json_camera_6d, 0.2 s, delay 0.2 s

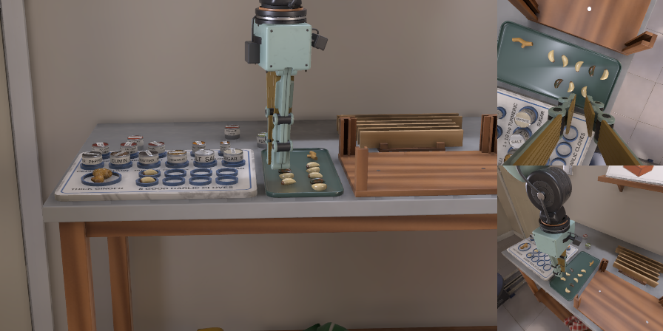R 54 -21 1473, -1 96 29, 21 29 -93, 21. Camera 472, -1 -96 -29
{"arm": {"position": [0.054, -0.021, 1.473], "rotation": [0.977, -0.056, 0.206, 0.213, 0.286, -0.934], "gripper": 0.021}}

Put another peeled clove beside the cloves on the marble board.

{"arm": {"position": [0.072, -0.014, 1.472], "rotation": [0.977, -0.076, 0.198, 0.212, 0.283, -0.936], "gripper": 0.021}}
